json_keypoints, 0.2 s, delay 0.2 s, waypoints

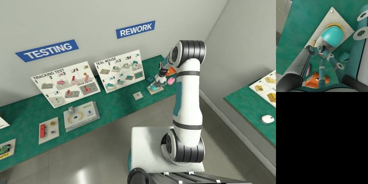R 625 -28 48, 3 1 -100, 99 14 3, 22, tips 0 -11 147, 114 -36 128, 6 8 148, -22 30 147, -31 -10 147. Base. Camera 13 185 870, 54 -1 -84, -2 -100 0
{"arm": {"points": [622.1, -28.9, 167.5, 604.3, -30.5, 46.9, 646.3, -24.6, 48.1], "thumb": [0.0, -11.1, 147.3], "index": [113.7, -36.5, 128.0], "middle": [5.6, 7.6, 148.0], "ring": [-21.8, 30.0, 146.9], "little": [-31.1, -10.0, 147.1]}, "base": [0.0, 0.0, 0.000]}

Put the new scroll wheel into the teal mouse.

{"arm": {"points": [622.0, -28.8, 166.8, 601.7, -30.9, 46.3, 647.9, -24.1, 47.5], "thumb": [0.0, -15.1, 147.3], "index": [113.1, -37.1, 128.6], "middle": [7.6, 9.6, 149.0], "ring": [-22.7, 30.7, 147.0], "little": [-38.1, -12.0, 149.1]}, "base": [0.2, 0.0, 0.000]}
